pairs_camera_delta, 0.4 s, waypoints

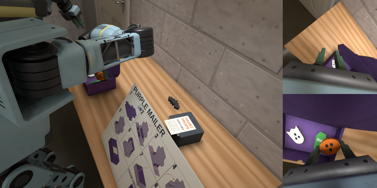R -215 -102 960, 9 68 73, 83 35 -44, 64. L -350 -395 1039, 28 44 85, 88 25 -41, 30. Base. Camera 677, 6 -74 -67

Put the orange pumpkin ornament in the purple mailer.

R: position x=-60 y=-45 z=+77 rotation rx=-2.2 ry=-2.3 rz=+4.4 grip=-3 | L: position x=+0 y=+0 z=+0 rotation rx=+0.0 ry=+0.1 rz=+0.0 | base forward=+0 left=+0 turn_left=+0.0
